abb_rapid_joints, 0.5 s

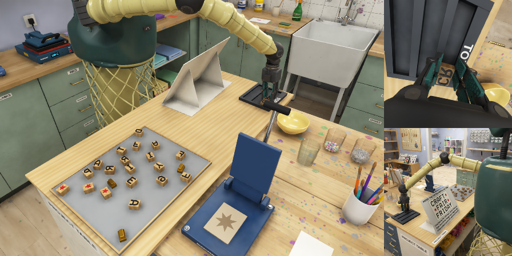R joints 104 -7 44 68 121 53 -26, 842 183 47, 9 -2 -100, 99 -8 9, 33. Torso joints 755. Base. Camera 1212 -1014 770, -46 64 -62, 81 58 0
MoveAbsJ [104.5,-6.6,44.1,68.2,121.5,53.2,-25.8], vmax, fine, tool0;
g_MoveTo 32.7;
Set_torso [755.5];
Set_base [0.0,0.0,0.0];

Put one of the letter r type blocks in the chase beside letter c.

MoveAbsJ [101.8,-5.4,46.3,64.5,124.4,57.6,-30.7], vmax, fine, tool0;
g_MoveTo 23.9;
Set_base [0.1,0.0,0.0];
